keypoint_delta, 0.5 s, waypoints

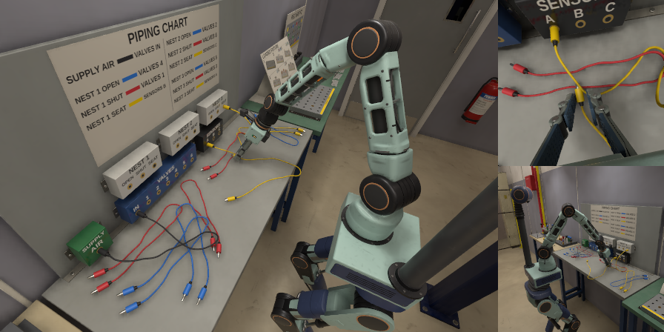R 14 668 807, -40 91 12, 30 1 95, 25. Base. Camera 696, 5 67 74, 100 -8 0

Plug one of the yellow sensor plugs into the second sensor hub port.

R501504499 B500500500
